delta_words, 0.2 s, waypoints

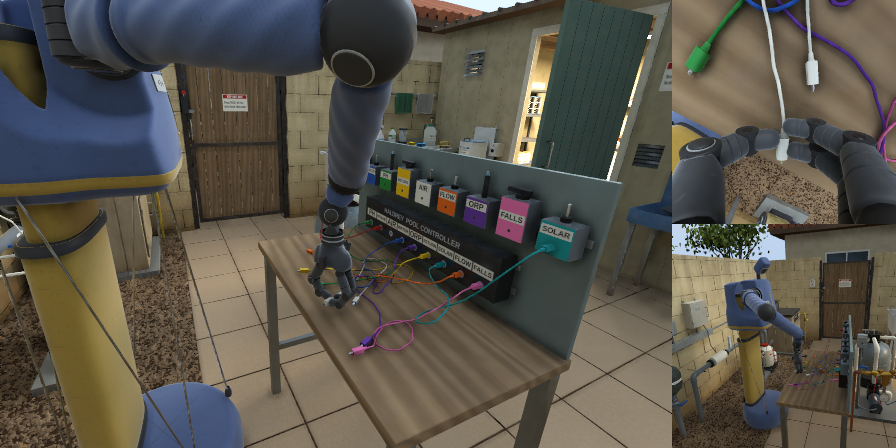R -1 518 822, 1 100 1, 81 0 -59, 4, tips 0 -16 158, 15 8 160, -15 14 160. Base. Camera 550, 1 33 94, 100 -2 0

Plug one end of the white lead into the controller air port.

R left 10 up 14 near 35 cw 13 tipleft 1 close 4t500515492i500486492m500487493 B500500500
